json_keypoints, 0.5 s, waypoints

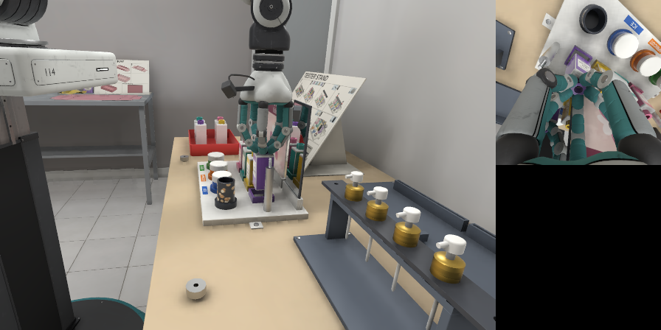R 566 0 133, 0 0 -100, 11 99 0, 16, tips 0 -16 145, 15 -5 147, 9 13 145, -10 12 146, -15 -5 146. Base. Camera 568 -597 299, -5 94 -33, 100 7 3
{"arm": {"points": [565.8, 0.1, 252.9, 563.9, -17.6, 132.9, 567.8, 17.8, 132.9], "thumb": [0.0, -15.7, 145.4], "index": [15.5, -5.3, 146.9], "middle": [9.1, 13.0, 145.4], "ring": [-9.9, 12.4, 146.0], "little": [-15.1, -4.7, 146.3]}, "base": [0.0, 0.0, 0.000]}

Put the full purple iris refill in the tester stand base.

{"arm": {"points": [565.7, -0.8, 249.5, 564.7, -11.2, 129.5, 567.1, 9.7, 129.5], "thumb": [0.0, -6.7, 140.3], "index": [-1.3, -1.0, 137.6], "middle": [1.6, 3.8, 139.3], "ring": [-0.9, 2.2, 138.9], "little": [0.9, -1.3, 137.3]}, "base": [-0.1, 0.0, 0.000]}
